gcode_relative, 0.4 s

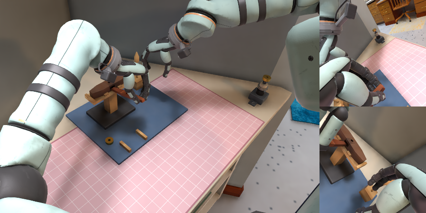R 611 -141 137, 0 0 -100, 92 39 0, 44, tips 13 11 105, 20 68 106, 6 68 106. L 536 -29 147, -26 -7 -96, -6 100 -6, 6, tips 13 -28 104, 18 -47 105, 4 -47 105. Camera 168 254 566, 52 -50 -69, -64 -77 7

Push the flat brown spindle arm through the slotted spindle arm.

T1 G91 G1 X0.0 Y0.0 Z0.0 A0.0 B0.0 C0.0 S44.9
T2 G91 G1 X1.3 Y0.4 Z-5.6 A0.4 B-4.2 C-0.1 S0.0
